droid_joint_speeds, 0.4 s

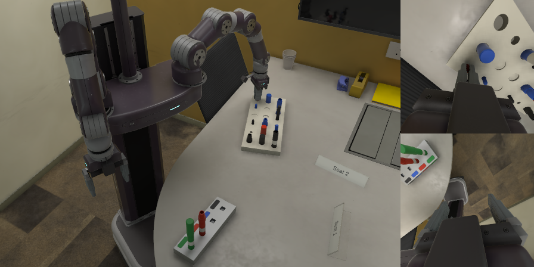R joints 15 4 27 118 0 30 -15, 341 -262 319, 0 0 -100, 0 -100 0, 94. L joints 103 67 28 58 0 27 -30, -43 634 47, 0 0 -100, 96 -29 0, 7. Torso joints 809. Base. Camera 1148 -443 1184, -64 40 -65, 54 84 -1

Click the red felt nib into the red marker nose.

[0.00, 0.00, 0.00, 0.00, 0.00, 0.00, 0.00, 0.00, 0.01, -0.13, 0.04, 0.09, 0.04, -0.03, -0.13, 1.00, 0.000, 0.000, 0.000, 0.000]
